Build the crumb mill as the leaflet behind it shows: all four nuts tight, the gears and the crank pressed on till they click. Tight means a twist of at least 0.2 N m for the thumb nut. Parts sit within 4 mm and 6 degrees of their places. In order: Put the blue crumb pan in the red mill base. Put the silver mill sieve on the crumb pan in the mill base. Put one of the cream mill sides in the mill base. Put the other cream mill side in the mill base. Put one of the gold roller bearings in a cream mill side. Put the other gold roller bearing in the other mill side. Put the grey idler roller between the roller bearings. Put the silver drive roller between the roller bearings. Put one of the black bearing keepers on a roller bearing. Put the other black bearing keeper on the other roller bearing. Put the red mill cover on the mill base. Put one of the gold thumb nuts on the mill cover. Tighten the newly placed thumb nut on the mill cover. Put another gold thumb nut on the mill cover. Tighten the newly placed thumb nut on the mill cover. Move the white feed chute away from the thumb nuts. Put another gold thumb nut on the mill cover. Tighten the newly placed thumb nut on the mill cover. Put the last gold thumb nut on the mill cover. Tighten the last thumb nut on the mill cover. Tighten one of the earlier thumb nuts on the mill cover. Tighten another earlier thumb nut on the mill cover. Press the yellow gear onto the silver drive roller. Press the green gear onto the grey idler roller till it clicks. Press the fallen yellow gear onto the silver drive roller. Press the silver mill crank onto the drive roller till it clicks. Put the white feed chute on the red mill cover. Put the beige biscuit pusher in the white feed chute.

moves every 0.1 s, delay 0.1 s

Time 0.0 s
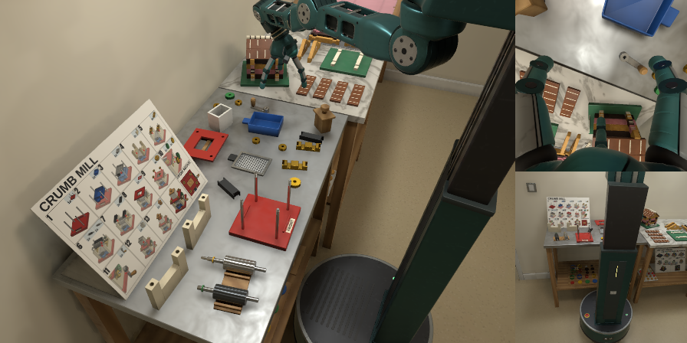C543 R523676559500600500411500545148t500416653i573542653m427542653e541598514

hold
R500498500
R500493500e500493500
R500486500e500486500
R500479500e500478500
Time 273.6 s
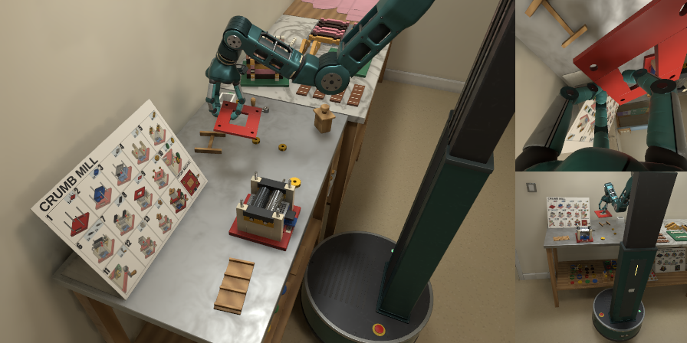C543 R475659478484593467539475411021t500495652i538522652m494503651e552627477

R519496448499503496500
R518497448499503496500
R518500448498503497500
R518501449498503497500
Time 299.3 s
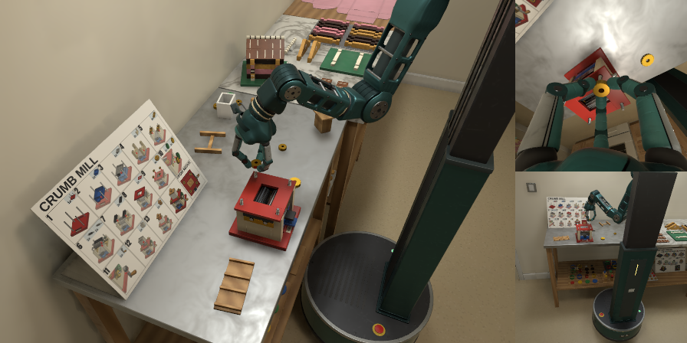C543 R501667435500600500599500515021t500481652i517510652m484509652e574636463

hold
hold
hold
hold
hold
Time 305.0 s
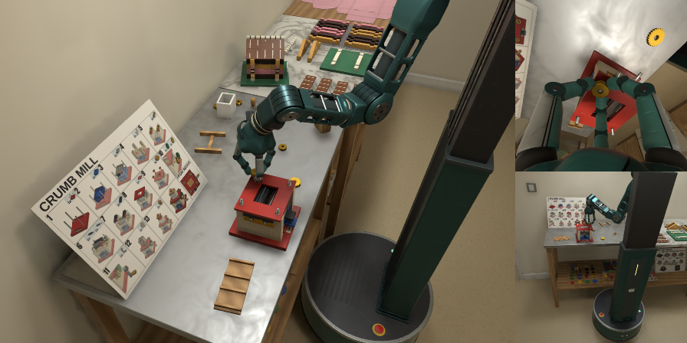C543 R501674435500600499587500451021t500480652i516509651m484509652e571634458

R500499500501549500500
R500499500501545500500t500508497i492495496m509494495
R500499500500526500500t500503499i497498499m503498499
R500499501500503500500t500499500i501500500m499500500
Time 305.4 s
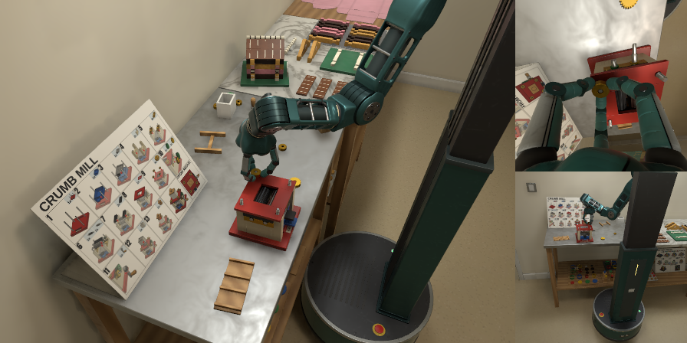C543 R501674435499600500537500407021t500480652i516509652m484509652e563630452

R500499501500480499500t500499500i501501500m499501500
R500500500500464499500t500498500i501501500m499501500
R500500500500455500500t500498500i502501500m498501500
R500500500500452500500t500497499i502501499m498501499
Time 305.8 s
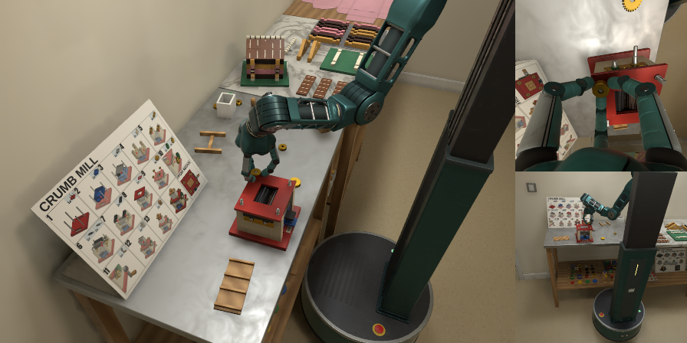C543 R501674435501600500573500432027t500478652i518511652m482511652e569633456

R500500501500452500500t500498500i502501500m497502500
R500500501499452501500t500503500i498499500m502499500
R501500501499452501500t500508501i498499501
R501500500500458500500t500504500i497498500m504498500
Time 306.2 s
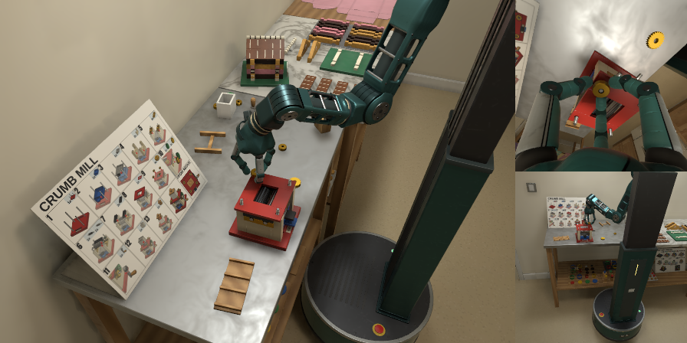C543 R501674435500600500600500498026t500479653i518511652m482511652e575636462

R500500500500492500500t500499500i496498500m504498500
R500501500499528500500t500503499i499500500m501500500
R500500500500546500500t500508498i495497498m506497497
R500500500500549500500t500512496i491494495m511494494
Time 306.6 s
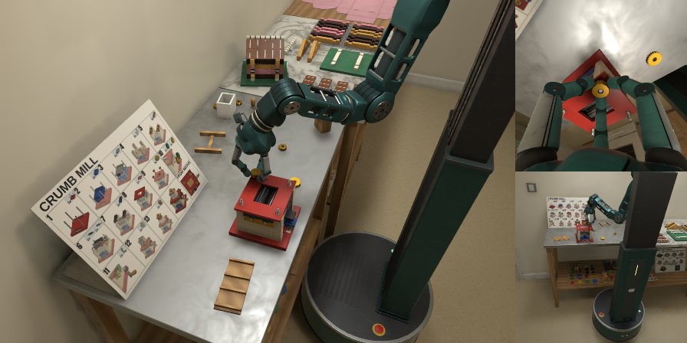C543 R501674435500600499599500486024t500480653i517510653m482510653e574636461

R500500500501549500500t500513494i487492493m514492492
R500499500501549500500m513492493
R500499500500549500500
R500499500500545500500t500509496i491495495m509494495
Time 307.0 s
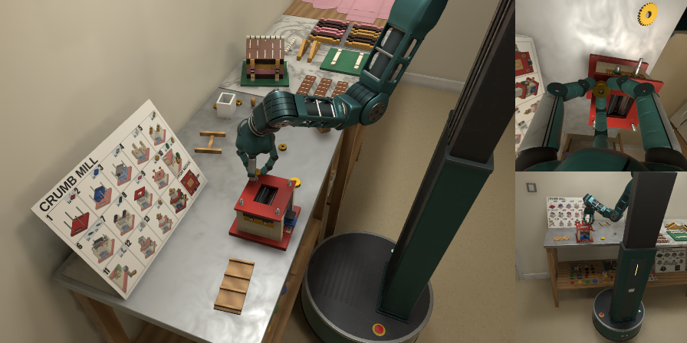C543 R501674435500600500563500423021t500482652i516509652m484509652e566632454

R500499500501526500500t500503499i497498499m503498499
R500499500501503500500t500499500i501500500m499500500
R500499500500480500500t500498500i501501500m499501500
R500500500499464500500t500498500i501501500m498501500
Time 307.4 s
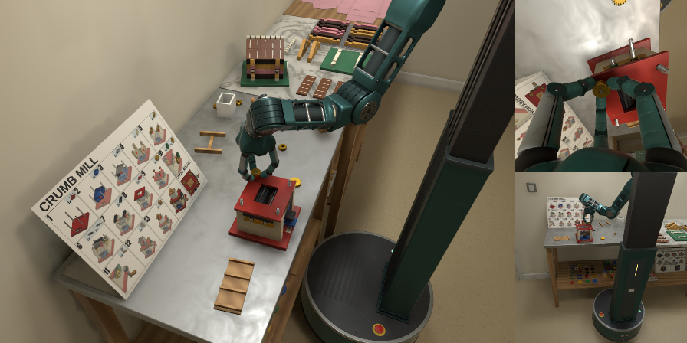C543 R501674435500600501541501409024t500480653i518510652m483510652e565631453

R501500500500455500500t500498500i502501500m498501500
R501500500500452500500t500496500i504502500m496502500
R500500500500452500500i503502500m497502500
R500500501500452500500t500505499i497498500m502499500
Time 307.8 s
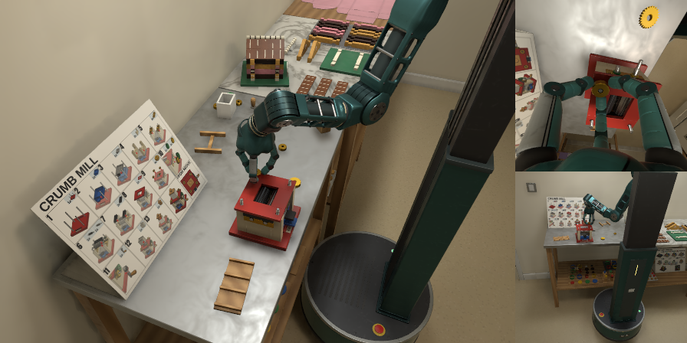C543 R501674435500600500593500463032t500475653i521512652m479512652e573635459

R500500501500452500500m505497500
R500500501499458500500t500506500
R500500500499492501500t500499500i496497500m504498500
R501500500500528500500t500502499i497498499m502499499
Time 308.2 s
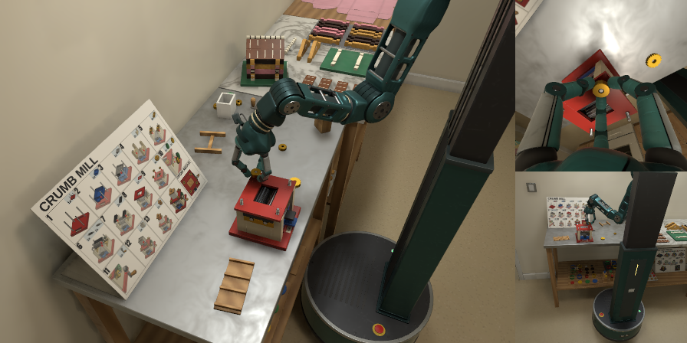C543 R501674435500600500600500510024t500480653i518510653m482510653e576637463

R501501500500545500500t500507497i492496496m508495496
R499500499500549500500t500512495i489494494m512493494
R499500499500549500500t500513494i488493493m513492493
R499500500500549500500
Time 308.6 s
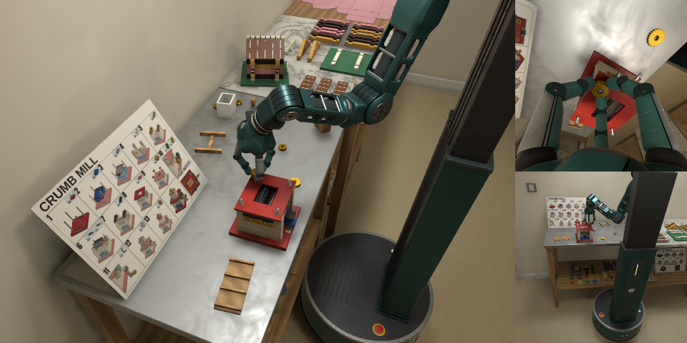C543 R501674435500600499587500451021t500480652i516509652m484509652e571634458

R500499500501549500500t500511495m512493494
R500499500501545500500t500508497i491495496m509494496
R499499500501526500500t500503499i497498499m503498499
R499499500500504499500t500499500i501500500m499500500
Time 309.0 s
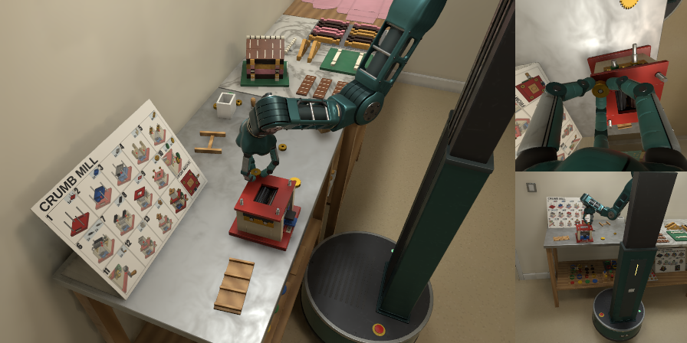C543 R501674435499600500538500407021t500481652i516509652m484509652e563630452

R500499500500481499500t500499500i501500500
R500500501500463500500t500498500i501501500m498501500
R500500501500455500500t500498500i501501500m498501500
R500500500500452500500t500497499i503502499m497502499
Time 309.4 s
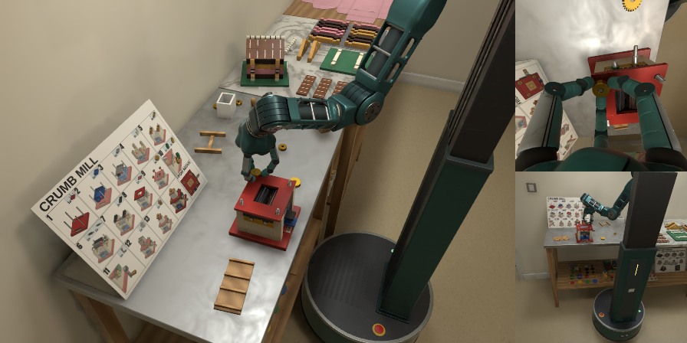C543 R501674435500600500573500432027t500478653i518511653m481511652e569633456

R500500500500452500500i502501499
R501500500499451500500t500504500i497498500m502499500
R501500501499451500500t500506501i497498501m504497501
R500500501500458501500t500504501m507496501
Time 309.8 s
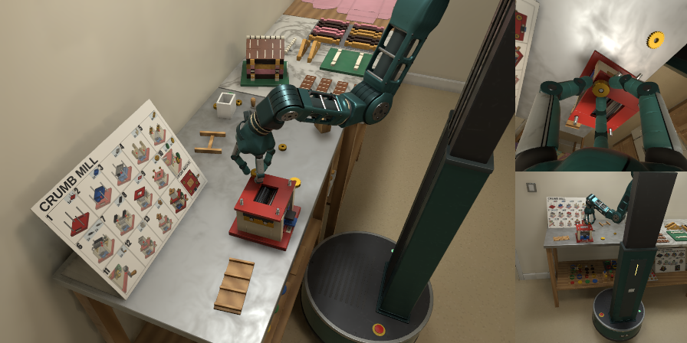C543 R501674435501600500599499490027t500478652i518511652m481511652e575636462

R500500500500493501500t500499500i496497500m504498500
R500501500500529500500t500504498i496498498m503498498
R500501500500545500500t500509496i491495495m508496495
R499500500500549500500t500513495i488493493m512493493
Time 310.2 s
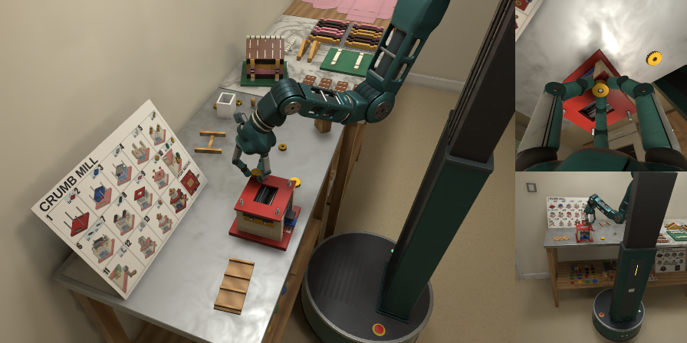C543 R501674435500600500599500485023t500480653i516509653m483510653e574636461

R499500500500549500500t500513495i487492493m513492493
R500499500500549500500
R500499500500549500500
R500499500501545500500m513492493
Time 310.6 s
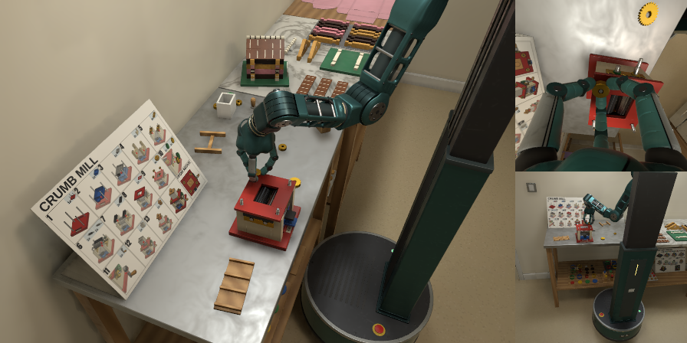C543 R501674435500600499563500423021t500481653i516509652m484509652e566632454

R500499500501528500500
hold
hold
hold
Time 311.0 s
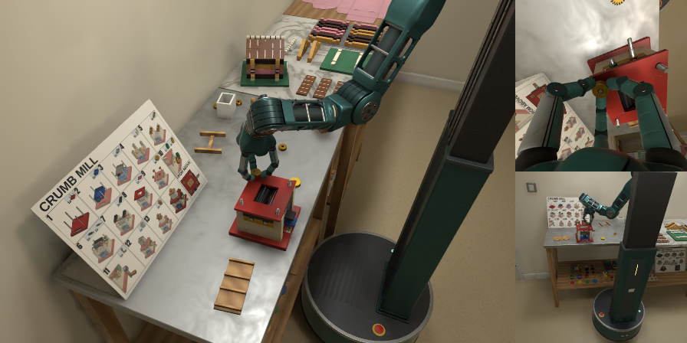C543 R501674435499600500534501406021t500481653i516509652m484509652e563630452

R499500500500498500500t500506498i494496497m507496497
R499500500500494500500t500499500i499500500m501500500
R500500500500479500500i501500500m499501500
R500500501500464499500t500499500i501501500m498501500
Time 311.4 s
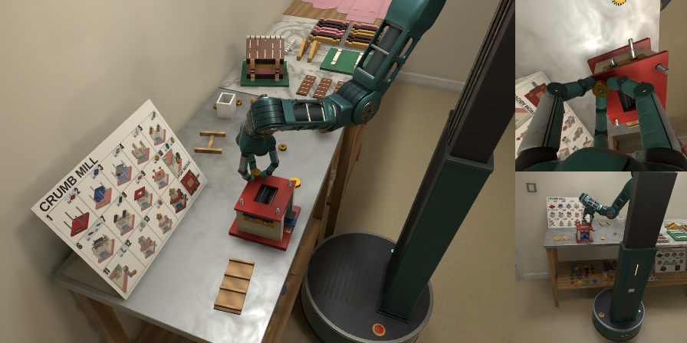C543 R501674435500600500541501409023t500480653i517510653m483510652e565631453

R500500501500455499500t500499499i501501499
R500500501499452500500t500498499i502501499m498501499
R500500500499452501500t500495500i504502500m496502500
R501500500500452501500t500503500i498499500m502499500
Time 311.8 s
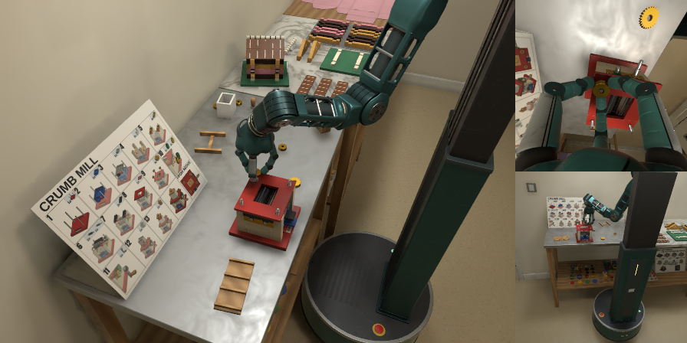C543 R501674435501600500589499455028t500478652i519511652m481511652e573635459

R501501501500452500500
R500501501500458500500i496498500
R500500501500492500500t500499500i496498500m504498500
R500500500500529500500t500503499i498499499m503498499
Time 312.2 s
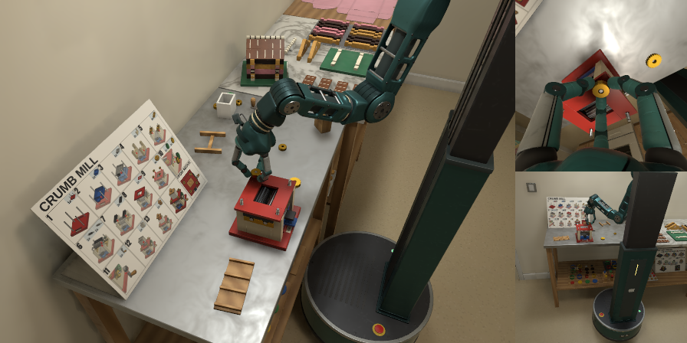C543 R501674435500600500600500510025t500479653i517510652m482510653e576637463

R500500500500546500500t500507497i493496496m508495496
R500500500500549501500t500512495i489493493m512493493
R500500500500549501500i488493493m513492493
R499499500500548500500
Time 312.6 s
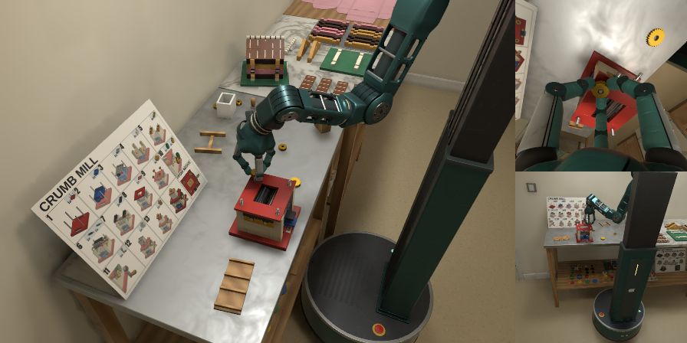C543 R501674435500600500587500450021t500481652i516509651m483510652e571634458

R499499500500548500500
R499499500500545500500t500508497i491495496m510495495
R499499500501527500500t500502499i497498499m503498499
R499499500501504499500t500499500i501500500m499500500
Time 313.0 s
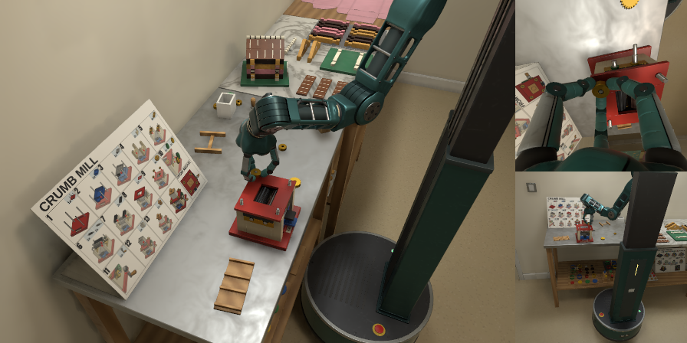C543 R501674435499600500537500407021t500481652i516509651m483510652e563630452

R500499500500480499500t500498500m499501500
R500499500499463500500t500498500i501501500m498501500
R500500501499455500500t500498500i501501500m498501500
R500500501500453500500t500497500i502501500m497502500
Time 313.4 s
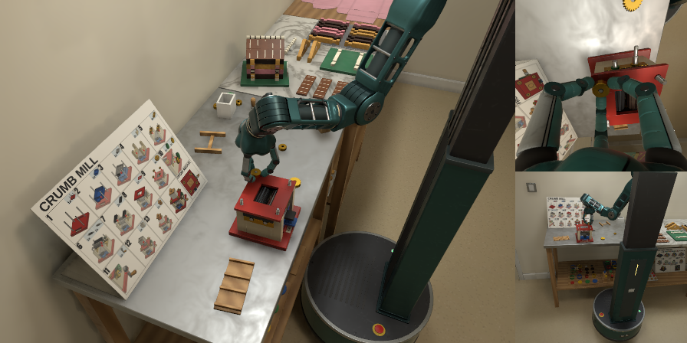C543 R501674435500600500567500426026t500478652i518510652m481511652e569633456

R500500500500452500500t500498500i502501499m498501500
R500501500500451500500t500503500i498499500m502499500
R500501501500451500500t500505500m504498500
R500500501499458501500t500505500i498499501
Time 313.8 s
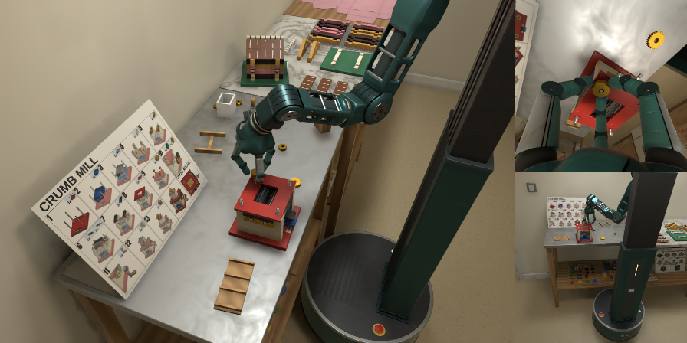C543 R501674435501600500599499490027t500478652i519511652m481511652e575636462

R500499500499492501500t500505500i497498500m504498500
R501500500500529500500t500502499i497498499m503498499
R501501500500546500500t500506497i492496496m509495496
R500500500500549500500t500510495i488493494m513493493
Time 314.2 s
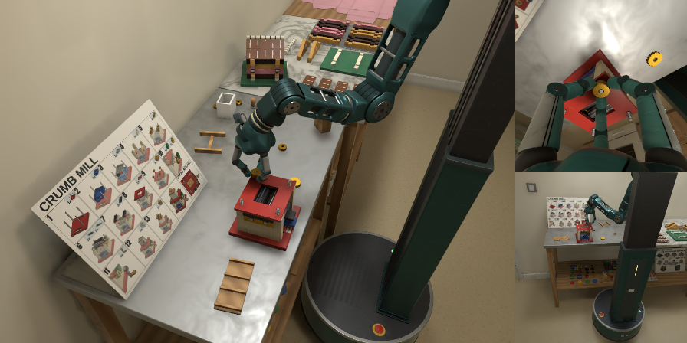C543 R501674435500600500599500485023t500480653i517510652m483510653e574636461

R500500500500549500500t500511495i488493494m513493493
R500499500501549500500
R500499500501549500500
R500499500500545500500t500508497i491495496m509495496
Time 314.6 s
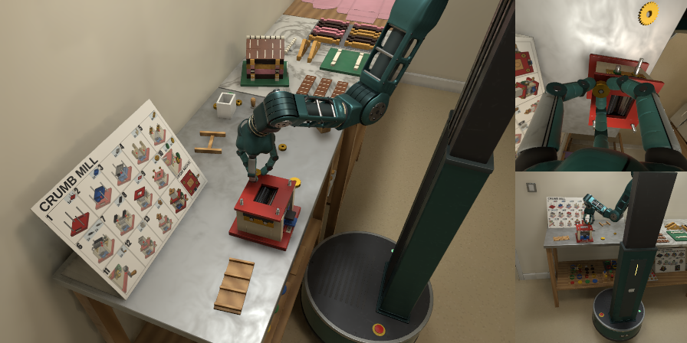C543 R501674435500600500563500422021t500481652i516509652m484509652e566632454

R500499500500526500500t500503499i497498499m503498499
R500499500500503500500t500499500i501500500m499500500
R500499500500480499500t500499500m499501500
R500500500500464499500t500498500i501501500m498501500
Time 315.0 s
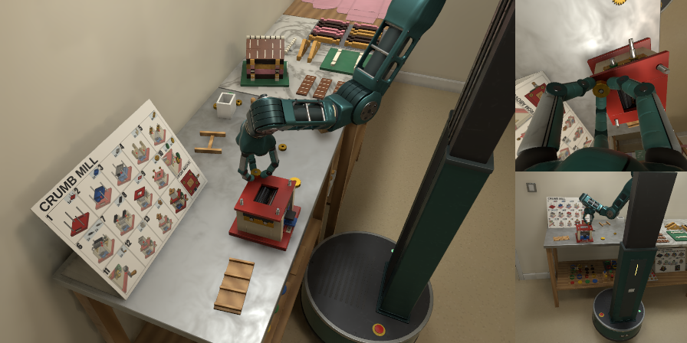C543 R501674435500600500547500412025t500479653i518510652m482510652e565631453

R500500500500455500500t500498500i502501500
R500500500500452501500t500497499i503502499m497502499
R500500501500451501500t500497500i502501500m498501500
R501500501500452500500t500504500i498499500m502499500
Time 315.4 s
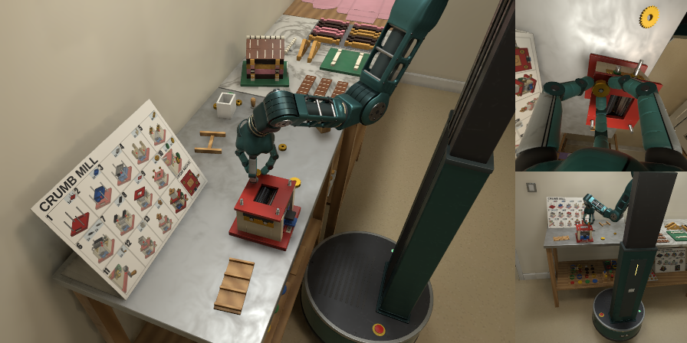C543 R501674435500600500589500455029t500477652i520511652m480511652e573635459

R500500501499452500500i495497501
R500500500499458500500t500505500i497498500m504498500
R500500500500492500500t500500499i496498500m504498500
R500501500500528500500t500504498i496498498m503498498
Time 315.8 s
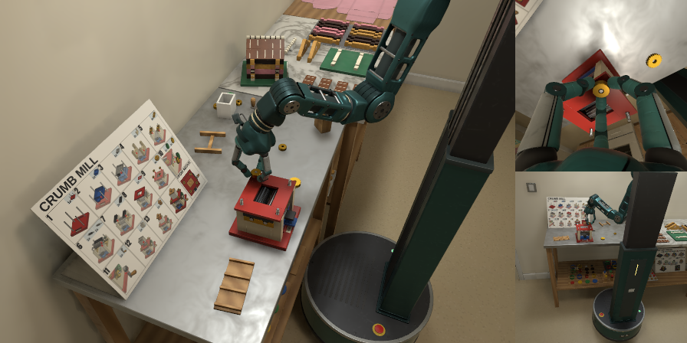C543 R501674435500600500599500514025t500480653i518510653m482510653e576637463

R500501500500546500500t500508497i492495496m508496496
R500500500500549501500t500510497i490494495m510494495
R500499500500549500500t500510496i489494494m511494494
R500499500500549500500t500510496i488493494m512493494
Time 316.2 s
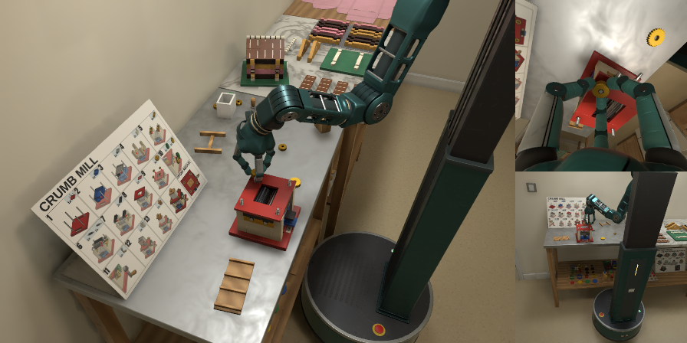C543 R501674435500600499587500451022t500481652i516509652m483510652e571634458

R500499500501549500500t500511495i488493493
R500499499501545500500t500508496i491495495m509494495
R499499500501526499500t500503499i497498499m503498499
R499499500500503499500t500499500i501500500m499500500
